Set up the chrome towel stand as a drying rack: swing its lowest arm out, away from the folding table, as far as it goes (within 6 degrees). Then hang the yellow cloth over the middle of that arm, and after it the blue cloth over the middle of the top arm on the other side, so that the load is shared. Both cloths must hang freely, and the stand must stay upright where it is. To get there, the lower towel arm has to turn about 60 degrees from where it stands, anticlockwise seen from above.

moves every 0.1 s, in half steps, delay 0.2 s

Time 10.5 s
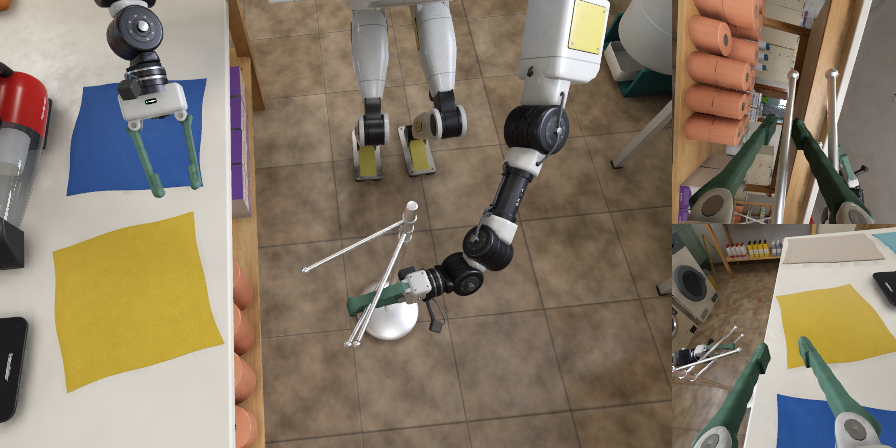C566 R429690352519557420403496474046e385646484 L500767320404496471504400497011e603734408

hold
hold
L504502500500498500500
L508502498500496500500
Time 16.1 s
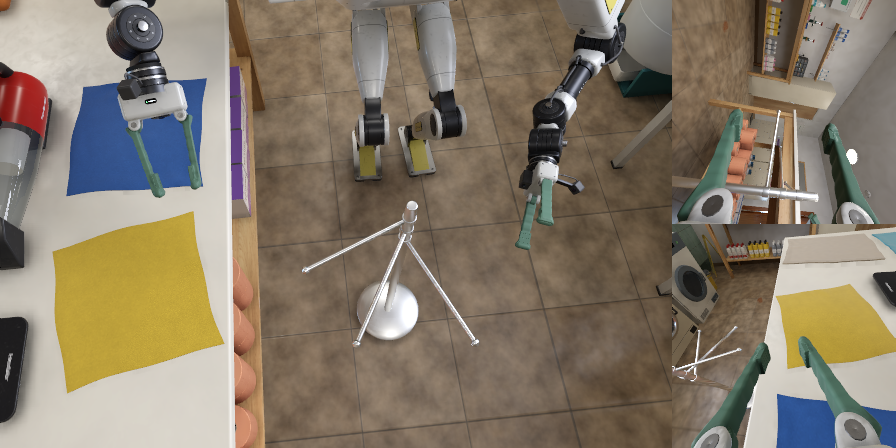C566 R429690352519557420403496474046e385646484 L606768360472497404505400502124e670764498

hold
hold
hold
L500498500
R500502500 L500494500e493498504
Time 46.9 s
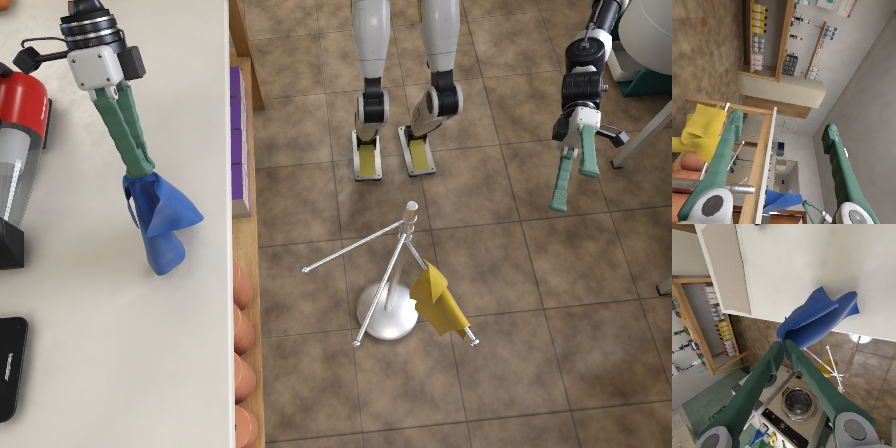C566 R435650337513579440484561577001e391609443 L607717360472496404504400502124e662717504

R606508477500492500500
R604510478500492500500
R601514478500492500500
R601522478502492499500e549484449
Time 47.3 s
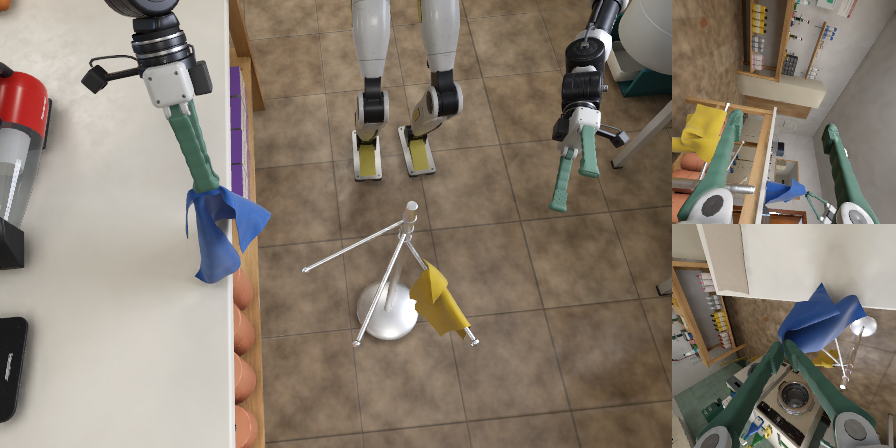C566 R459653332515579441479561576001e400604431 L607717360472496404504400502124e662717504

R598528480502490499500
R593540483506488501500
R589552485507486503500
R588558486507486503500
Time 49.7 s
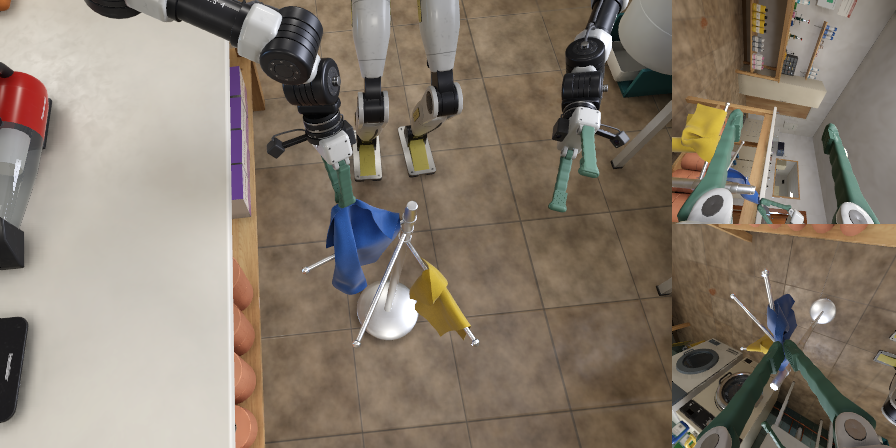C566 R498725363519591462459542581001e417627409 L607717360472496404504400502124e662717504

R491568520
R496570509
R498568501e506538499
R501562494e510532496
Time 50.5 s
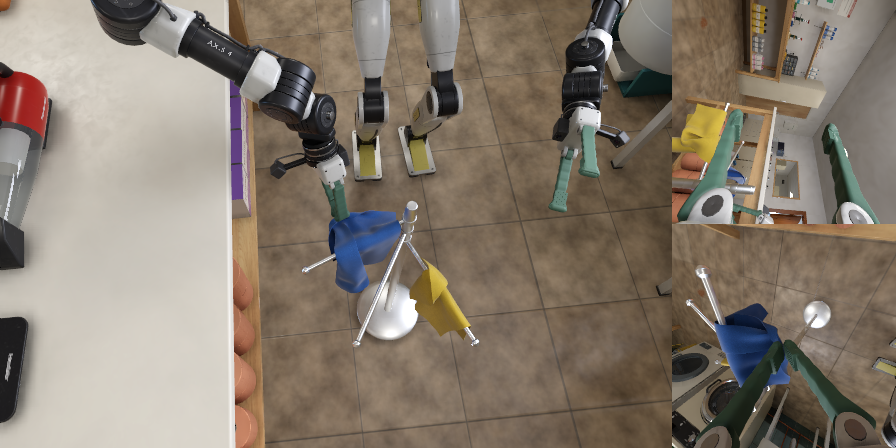C566 R497749365519591463459542581001e418643409 L607717360472496404504400502124e662717504

R500502500
hold
hold
hold
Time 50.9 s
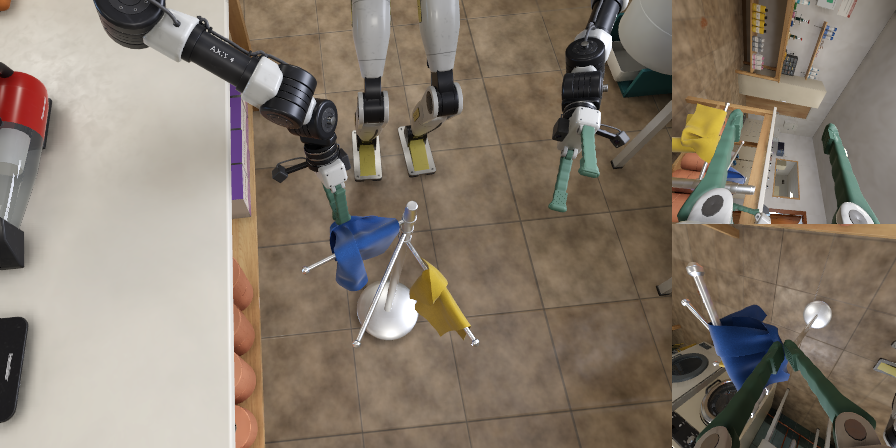C566 R498751365519591462459542581001e418644409 L607717360472496404504400502124e662717504

hold
hold
hold
hold
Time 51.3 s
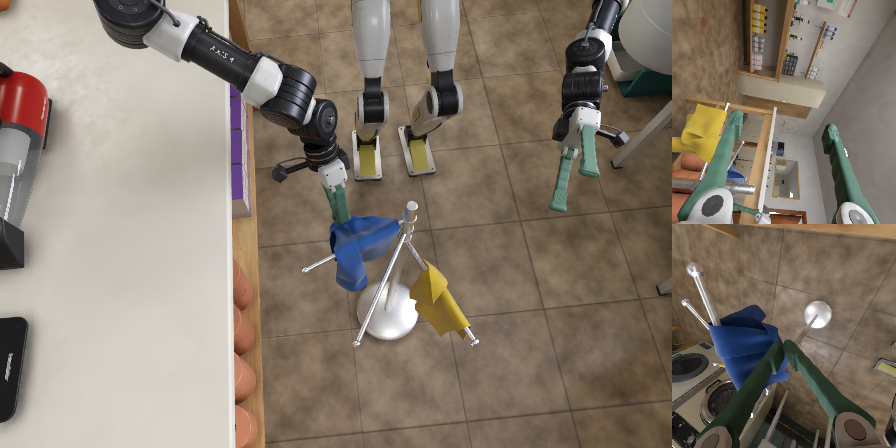C566 R498751365519591462459542581001e418644409 L607717360472496404504400502124e662717504

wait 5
R500500500500500500540
R500500500500500500540
R500500500500500500540
R500500500500500500540
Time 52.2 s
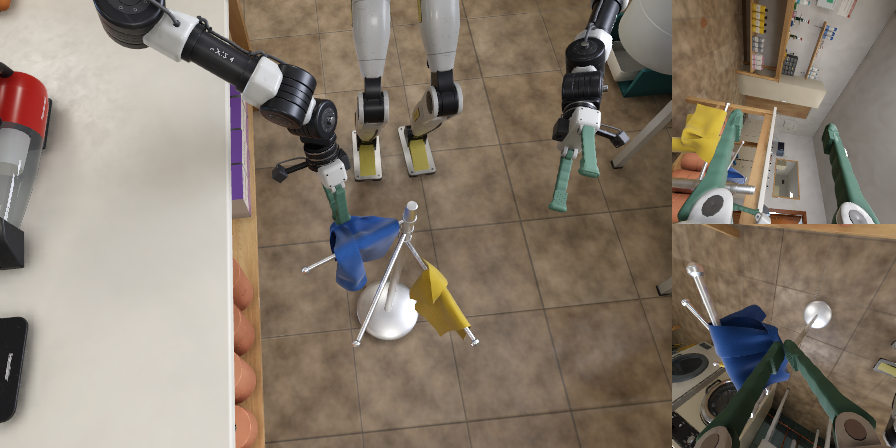C566 R498751365519591462459542581001e418644409 L607717360472496404504400502124e662717504

R500500500500500500537
hold
hold
hold
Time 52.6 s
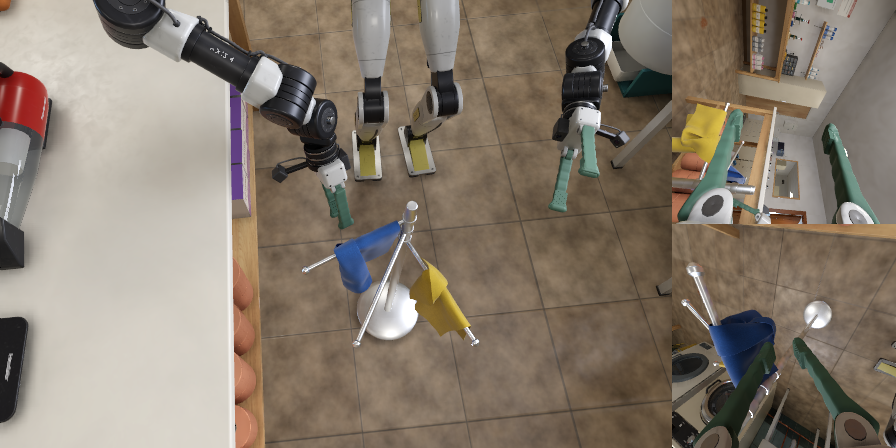C566 R498751365519591462459542581043e418644409 L607717360472496404504400502124e662717504

hold
R498494504
R496484509
R492470517
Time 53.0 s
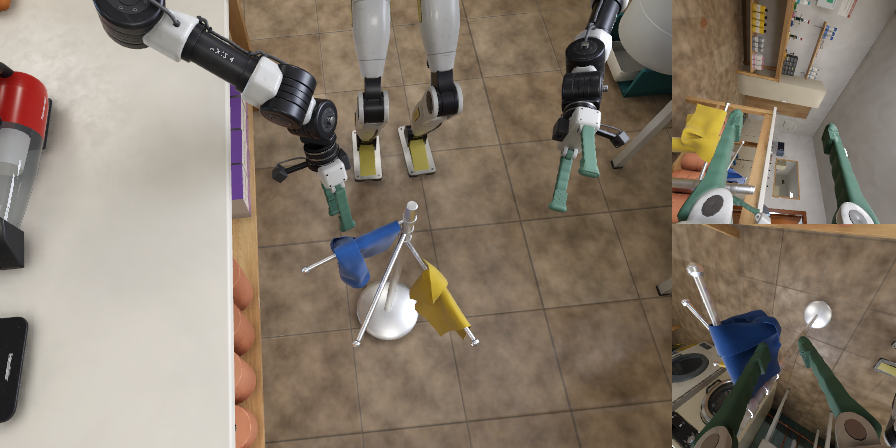C566 R498750365519591462459542581046e418643410 L607717360472496404504400502124e662717504

R489458523
R489442523e480460510
R490430522500502500504
R494416513
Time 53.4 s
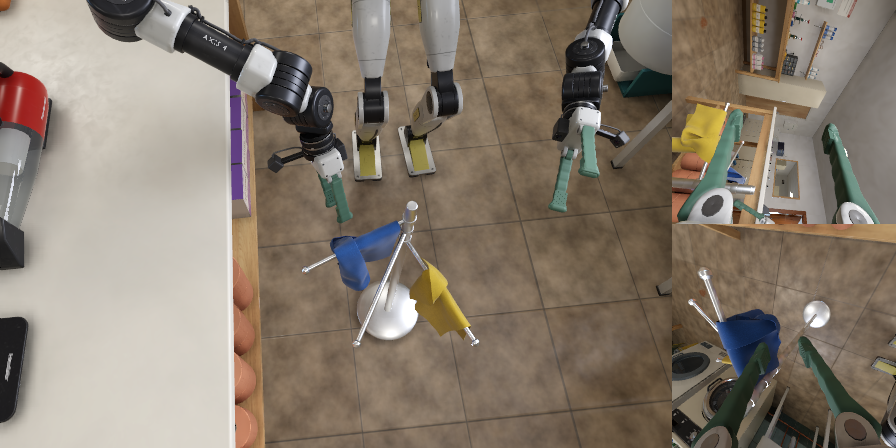C566 R495743369519591462459543581046e414638412 L607717360472496404504400502124e662717504

R498408504503500501540
R500402500503500501540e502434503
R500400500501500502540e499430503
R498396504501500502540e497434511 Le502498499
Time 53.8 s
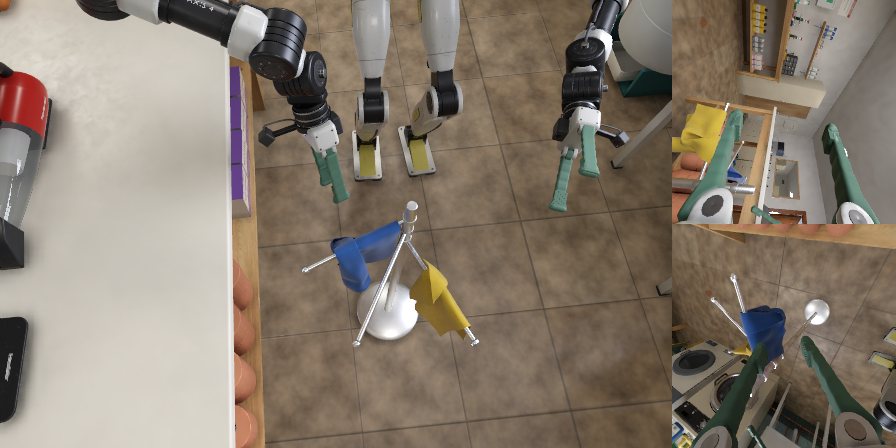C566 R494724371520590462460543581066e411626414 L607717360472496404504400503124e662717504

R496400509501500502536e493438516
R494412513e494444518
R494426513
R495448508
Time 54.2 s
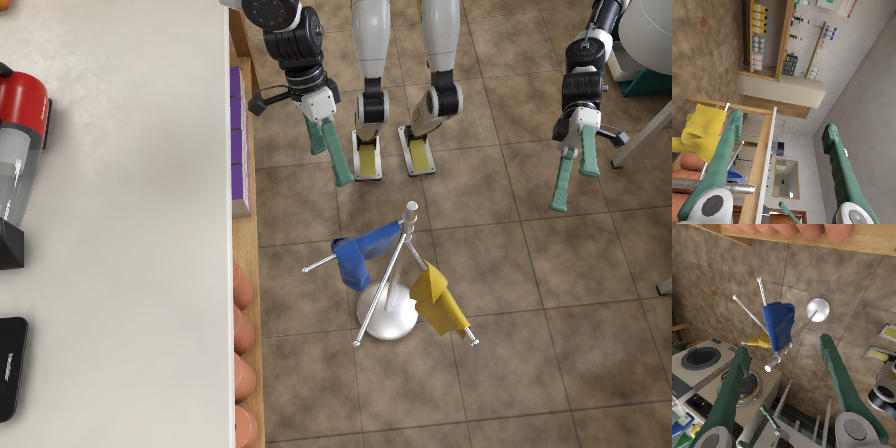C566 R493701373519590462459543581123e410612417 L607717360472496404504400503124e662717504

R498468504
R498484501
hold
R500500500
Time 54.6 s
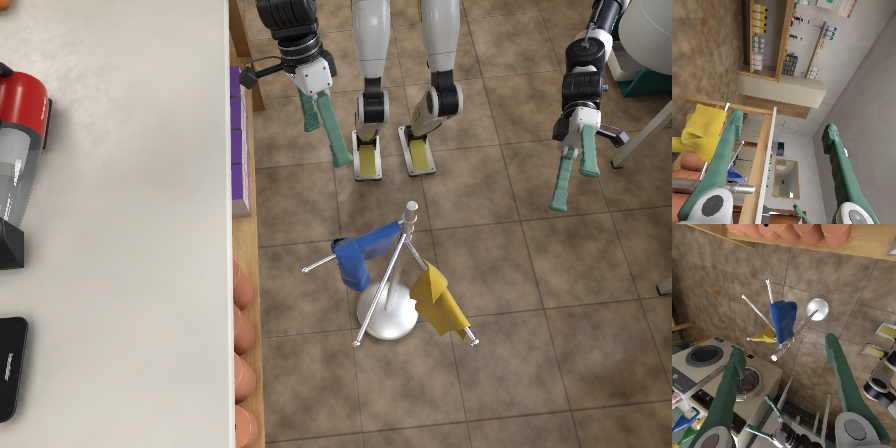C566 R493691375519591462459542581124e409608419 L607717360472496404504400502124e662717504

hold
hold
hold
hold
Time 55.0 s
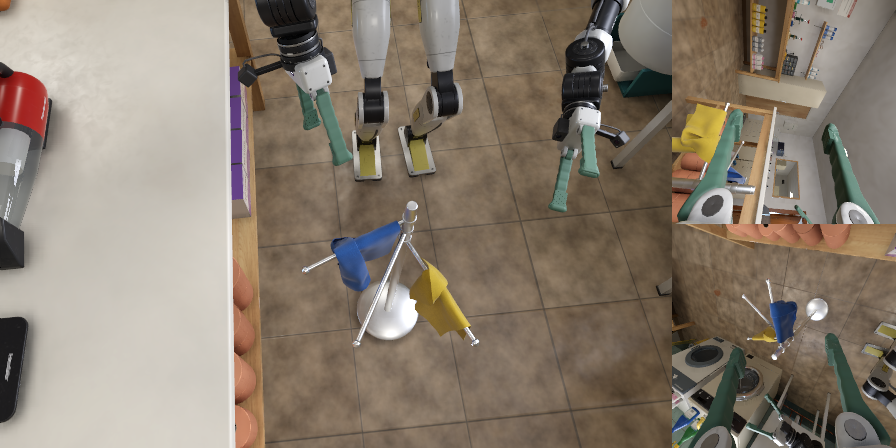C566 R492691375519591462459542581124e409608419 L607717360472496404504400502124e662717504

hold
hold
hold
hold
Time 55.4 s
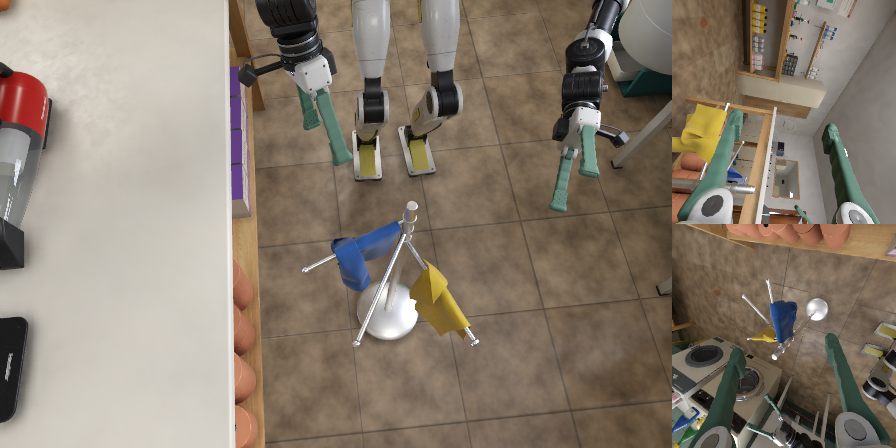C566 R492691375519591462459542581124e409608419 L607717360472496404504400502124e662717504

done
